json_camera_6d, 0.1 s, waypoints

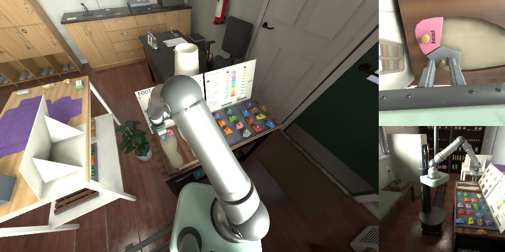R -174 63 807, -1 59 80, 48 71 -52, 25. Base. Head 10 54. Camera 734, 0 -59 -81
{"arm": {"position": [-0.174, 0.063, 0.807], "rotation": [0.875, -0.387, 0.291, 0.484, 0.706, -0.517], "gripper": 0.025}, "base": [0.000, 0.000, 0.000], "head": [0.169, 0.943]}

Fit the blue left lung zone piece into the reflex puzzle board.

{"arm": {"position": [-0.154, 0.038, 0.790], "rotation": [0.874, -0.387, 0.294, 0.486, 0.706, -0.515], "gripper": 0.025}, "base": [0.000, 0.000, -0.001], "head": [0.159, 0.943]}
